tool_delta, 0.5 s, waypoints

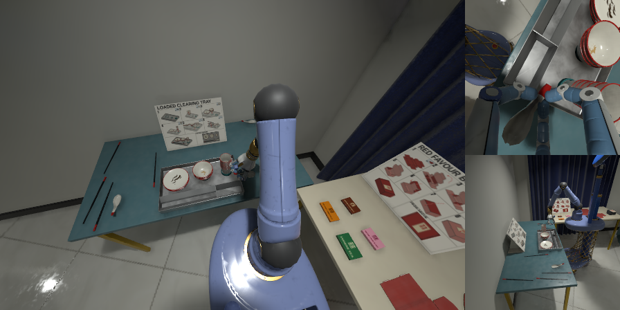R 24 701 434, -42 90 -9, -24 -2 97, 12, tips 0 -17 133, 11 7 132, -10 7 132. Base. Camera 1601, 0 78 63, 100 0 0

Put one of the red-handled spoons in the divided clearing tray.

R563472565502503498488t500504498i500498499m501498499 B500500500
